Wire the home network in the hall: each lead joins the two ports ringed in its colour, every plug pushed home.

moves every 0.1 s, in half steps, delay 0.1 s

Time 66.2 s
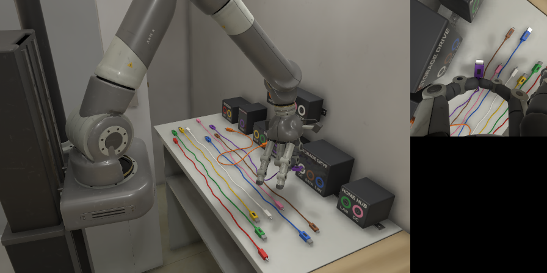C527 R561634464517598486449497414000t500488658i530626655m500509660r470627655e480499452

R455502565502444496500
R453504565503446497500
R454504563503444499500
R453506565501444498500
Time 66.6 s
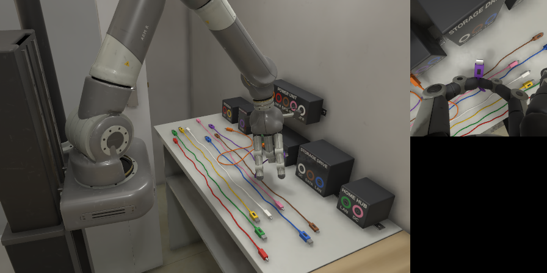C527 R551635479523597496490499401000t500488658i530626655m500509660r470627655e474496450

R454508569501444498500
R456516574503446499500
R465528577504452500500
R486542564503462499500
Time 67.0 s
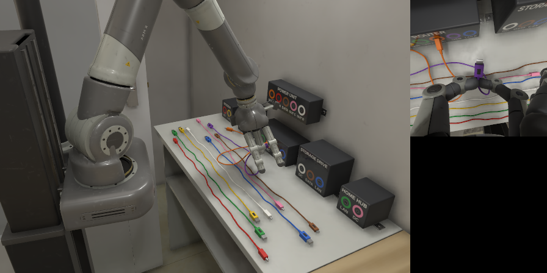C527 R541638496524597507531499405000t500488658i530626655m500509660r470627655e474497451

R505548546503476499500
R513542530502488501500
R513530515
R508516506
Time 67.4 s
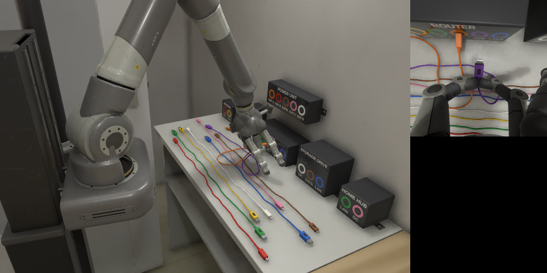C527 R543647503523597510542500409000t500488658i530626655m500509660r470627655e481502457

R505508502
hold
hold
hold
R513506506
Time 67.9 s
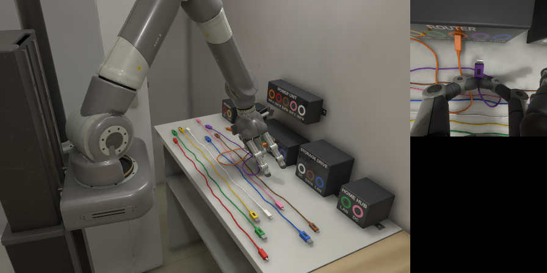C527 R544648504523597511542500409000t500488658i530626655m500509660r470627655e482503457

R526516512497500501500
R531520514497498503500
R531516514497498503500
R526508510
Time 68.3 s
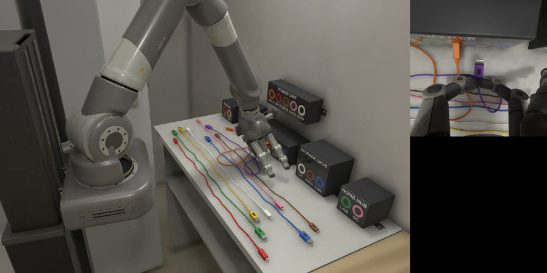C527 R549652506522597509543499410000t500488658i530626655m500509660r470627655e487508460

R522502510
R516498507
R515498507
R515492507e507502494
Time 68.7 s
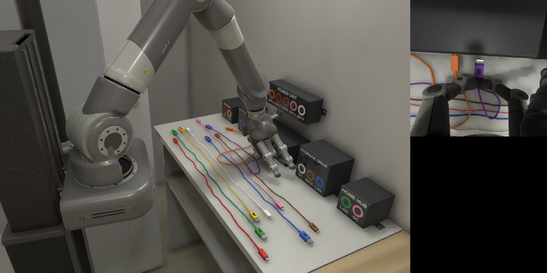C527 R553652508521597508543498410000t500488658i530626655m500509660r470627655e489510461

R515484507501504498500e503498493
R517480506501506498500e498496495
R518478508502506501500e499496497
R515484511502506501500e498498499
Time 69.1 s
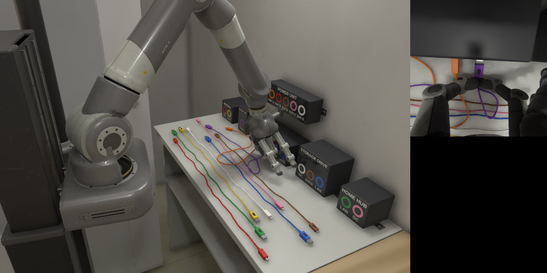C527 R554650508522597508542498409000t500488658i530626655m500509660r470627655e489509459

hold
hold
hold
R485502493
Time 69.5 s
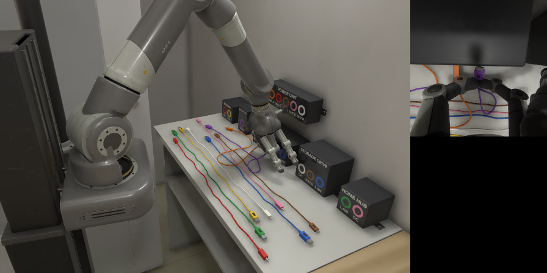C527 R556648509522597508540499409000t500489657i530626655m500508660r470627655e489509460

R467506485
R454512479500498500500
R451516478500496500500
R462512483
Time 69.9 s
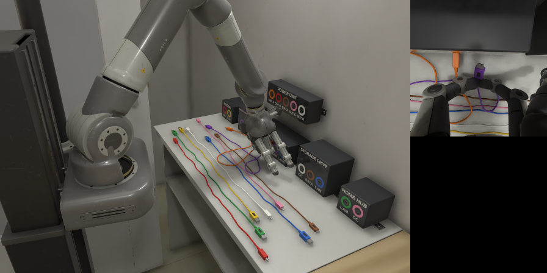C527 R548650506522597509541499409000t500489657i530626655m500508660r470627655e485506459

R473508488
R484506493498498499500
R493504497
hold
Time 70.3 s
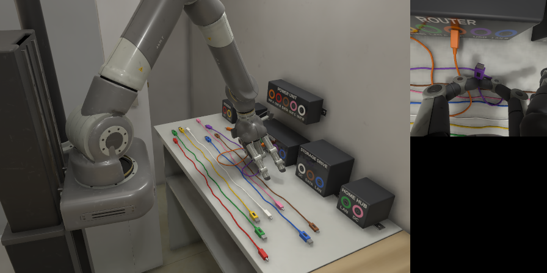C527 R543652503522597509543498410000t500489657i530626655m500508660r470627655e483505460

hold
hold
hold
R507494485499502502500
R514488469499504502500
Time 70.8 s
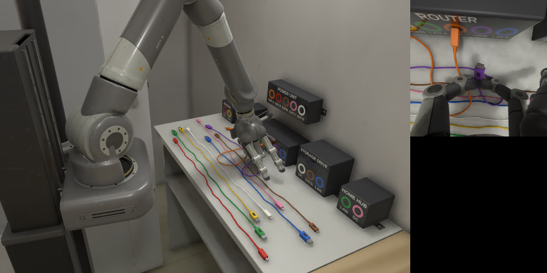C527 R543652503522597508543498410000t500489657i530626655m500508660r470627655e483505459

R519484458499506502500
R522486455499506502500
R524494456497508501500
R527502455497508501500
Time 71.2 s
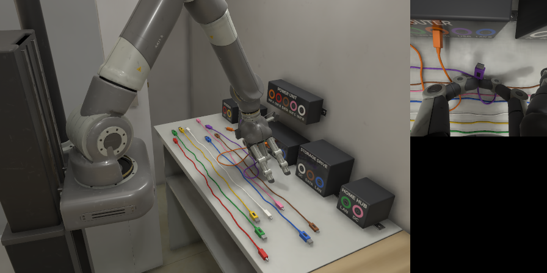C527 R547649494521598506538498408000t500489657i530626655m500508660r470627655e485503454

R527510455497508501500
R526516457497508501500
R526522461499508502500
R522526466499508502500
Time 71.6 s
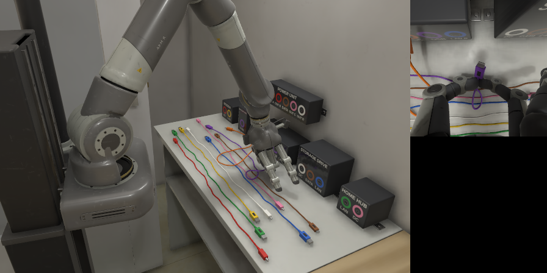C527 R553652484520598503533497405000t500489657i530626655m500508660r470627655e490505451

R515528476
R507524490498502499500
R501514498
hold
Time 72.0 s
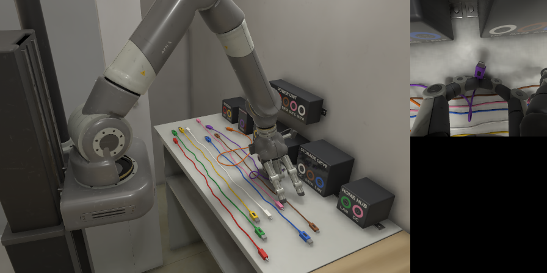C527 R556657480520598502530496405000t500489657i530626655m500508660r470627655e493508453

hold
Rt500490501i500499502m500511500r500498502
Rt500487501m500514500
Rt500486502m500515501
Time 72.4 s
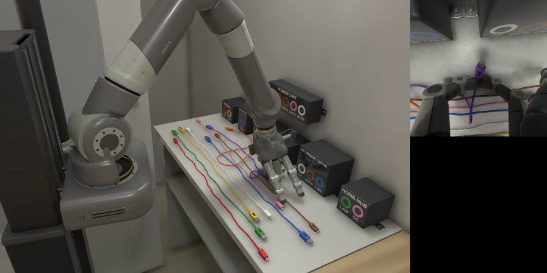C527 R556658480520598502529496405003t500485657i530626656m500512659r470626656e493508453

Rt500492501m500505501
R500500500m500499500
Rm500497500
hold
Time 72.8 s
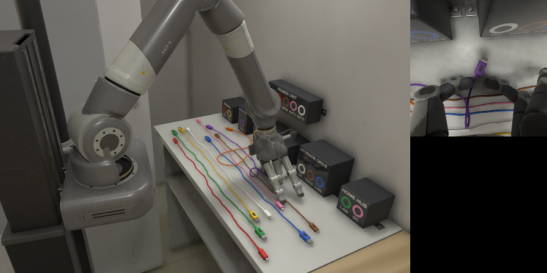C527 R556658480520598502530496405020t500477657i530625657m500520660r470625657e493508453

hold
Rt500500501
Rt500501502
hold
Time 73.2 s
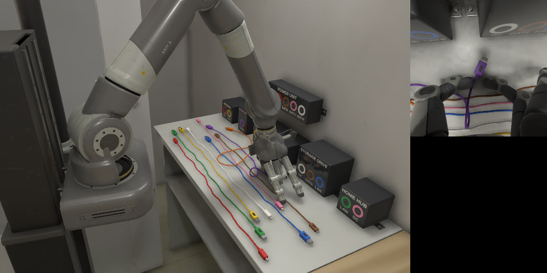C527 R556657480520598502530496405019t500477658i530625657m500519660r470625657e493508453

Rt500502501
hold
hold
Rt500501501
R501502498500508500500
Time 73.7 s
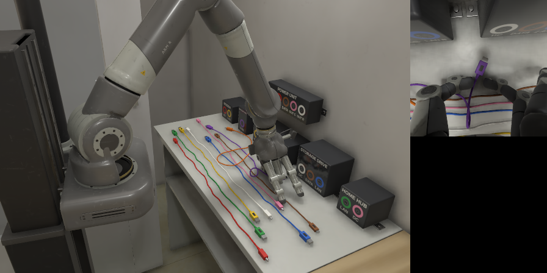C527 R556657480520598502530496405017t500478658i530625657m500519660r470625657e493508453

R502500501500520500500t500501501e498502510
R501498503500528500500
R503498503500530500500
R502496505500524500500
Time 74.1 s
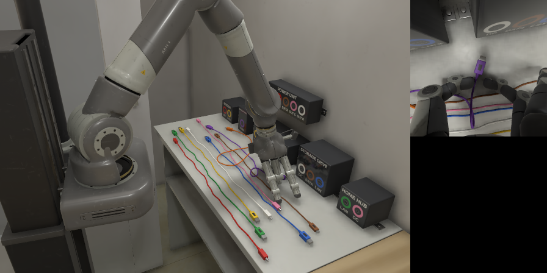C527 R556657480520598499514496401016t500479659i530625657m500519660r470625657e492508456

R503494508500516500500t500500499
R504498506
R503506503498502499500
R502510501
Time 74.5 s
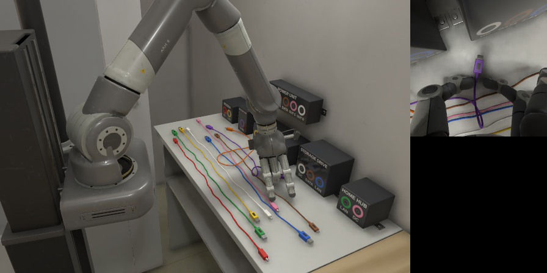C527 R557657481520598497504496400016t500479658i530625657m500519660r470625657e491509459

R500506500500500500500
Rt500499500
hold
hold
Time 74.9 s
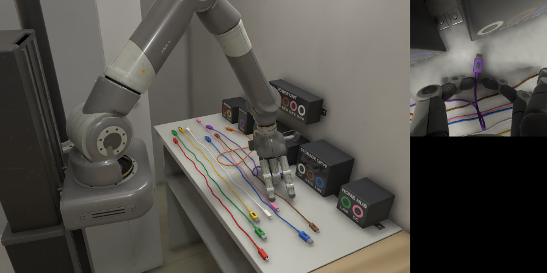C527 R557658482520598497503496400016t500479657i530625657m500519660r470625657e491510459

Rt500504501m500495500
hold
Rt500504501m500495500
Rt500504500m500495500
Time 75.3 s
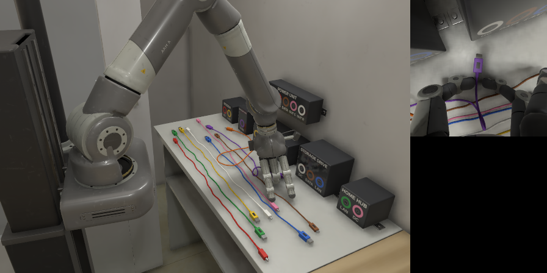C527 R557658482520598497503496400009t500482658i530625657m500515660r470625657e491510459

Rm500495500
Rt500503500m500495500
Rt500503500m500495500
Rt500504500m500495500
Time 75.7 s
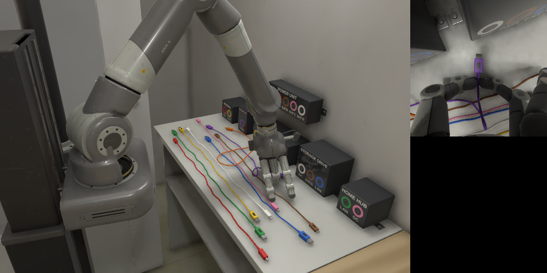C527 R557658482520598497503496400001t500485658i530625657m500510660r470625657e491510459

Rt500504500m500495500
Rt500503498i500499501m500494496r500499501
Rt500511493i500495505m500482488r500494505
Rt500518488i500493506m500472479r500493506
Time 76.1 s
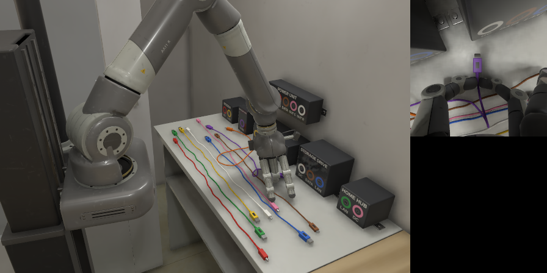C527 R557658482520598497503496400000t500486658i530624657m500508660r470624657e491510459

Rt500519487i500492507m500470476r500493506
Rt500518488i500491507m500471478r500492506
Ri500493505m500474480r500492506
Rt500516490i500494504r500492506
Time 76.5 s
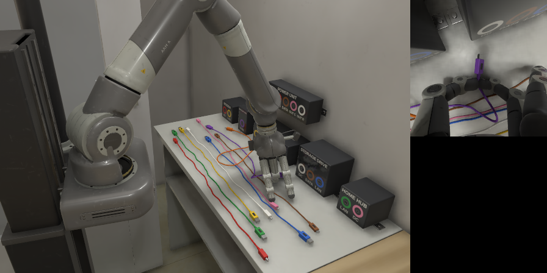C527 R557658481520598496503495400000t500489655i530614666m500506658r470619662e491510459

Ri500495503r500492506
Ri500495503
Ri500494503r500492506
Ri500514490r500511491
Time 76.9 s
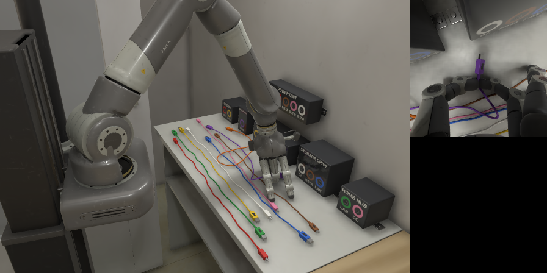C527 R557658481520598495503495400000t500489655i530607671m500506658r470617663e491510460

Ri500517488r500516485
Ri500516488r500516485
Ri500509492r500506494
Rr500497503
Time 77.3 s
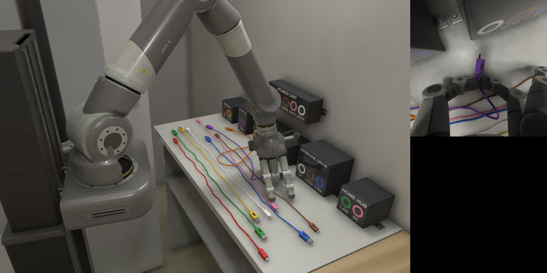C527 R557658481520598496503495400000t500489655i530622659m500506658r470632649e491510459

Rr500494506
Ri500503497
Rr500502498
Rr500506494
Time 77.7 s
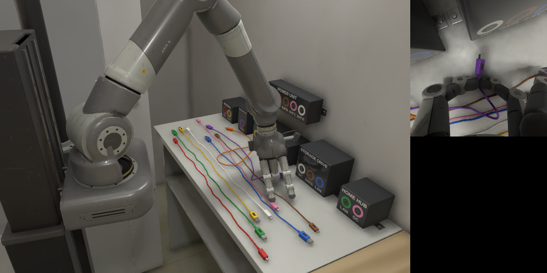C527 R557658481520598496503496400000t500489655i530624658m500506658r470624657e491510459

hold
Rr500503497
Rr500499501
Rr500497502
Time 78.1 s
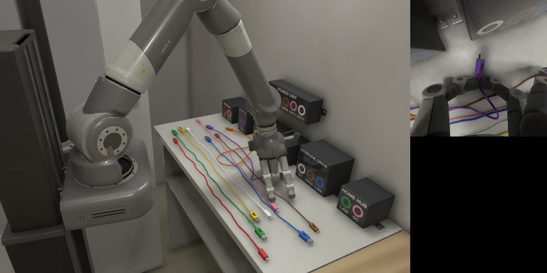C527 R557658481520598497503496400000t500489655i530624658m500506658r470629653e491510459

R499492497r500497502
R497482492r500499501
R498478479500506500500
R507484466500516500500
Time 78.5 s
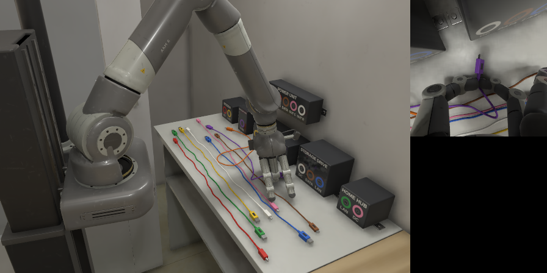C527 R556655480520598496503496400000t500489655i530624658m500506658r470627655e489508457

R511492457500524500500
R511496457500530500500
R512496459500532500500
R512498464499532502500
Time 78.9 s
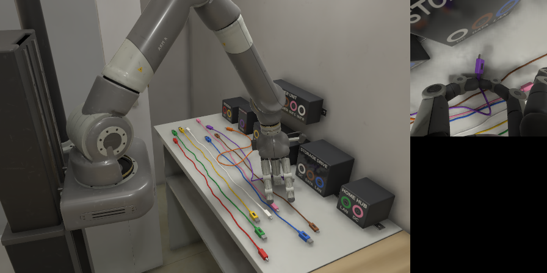C527 R559654471519598493483496401000t500489655i530624658m500506659r470627655e489507456

R515500463499532502500
R517502462498532499500
R521506463498528499500
R521512463500524500500
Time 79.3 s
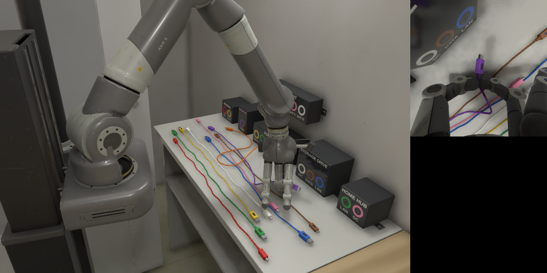C527 R562654462516598488460496409000t500489655i530624658m500506659r470627655e492509457

R518516471500518500500
R509518484
R502514495
R501508498r500498501
